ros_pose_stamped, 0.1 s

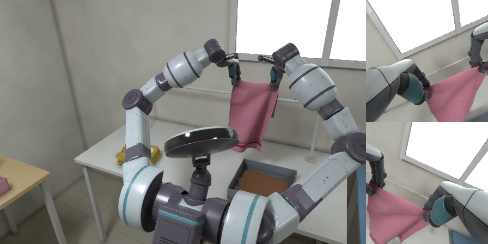R 806 -112 1341, 18 19 -97, 98 0 18, 0, tips 20 49 152, 30 66 155, 6 66 153. L 805 77 1341, 17 -19 -97, -99 -1 -17, 0, tips 22 -48 153, 30 -66 155, 5 -61 154. Base. Camera -559 -330 1816, 79 42 -44, 45 -89 -4
right_pose: {position: {x: 0.8060, y: -0.1122, z: 1.3412}, orientation: {x: -0.696, y: -0.706, z: -0.131, w: 0.003}}
right_gripper: {position: 0.0000}
right_thumb: {thumb_x: 0.0204, thumb_y: 0.0494, thumb_z: 0.1522}
right_index: {index_x: 0.0301, index_y: 0.0658, index_z: 0.1550}
right_middle: {middle_x: 0.0064, middle_y: 0.0665, middle_z: 0.1534}
left_pose: {position: {x: 0.8055, y: 0.0767, z: 1.3414}, orientation: {x: 0.699, y: -0.704, z: 0.128, w: 0.007}}
left_gripper: {position: 0.0000}
left_thumb: {thumb_x: 0.0217, thumb_y: -0.0482, thumb_z: 0.1530}
left_index: {index_x: 0.0304, index_y: -0.0663, index_z: 0.1549}
left_middle: {middle_x: 0.0054, middle_y: -0.0611, middle_z: 0.1541}
base: {forward: 0.0000, left: 0.0000, turn_left: 0.000}

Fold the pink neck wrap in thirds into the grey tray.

right_pose: {position: {x: 0.8059, y: -0.1118, z: 1.3415}, orientation: {x: -0.696, y: -0.706, z: -0.131, w: 0.003}}
right_thumb: {thumb_x: 0.0228, thumb_y: 0.0582, thumb_z: 0.1494}
right_index: {index_x: 0.0299, index_y: 0.0584, index_z: 0.1525}
right_middle: {middle_x: 0.0063, middle_y: 0.0663, middle_z: 0.1533}
left_pose: {position: {x: 0.8055, y: 0.0774, z: 1.3414}, orientation: {x: 0.699, y: -0.704, z: 0.128, w: 0.007}}
left_thumb: {thumb_x: 0.0217, thumb_y: -0.0534, thumb_z: 0.1513}
left_index: {index_x: 0.0299, index_y: -0.0635, index_z: 0.1537}
left_middle: {middle_x: 0.0060, middle_y: -0.0600, middle_z: 0.1538}
base: {forward: 0.0000, left: -0.0279, turn_left: 0.000}
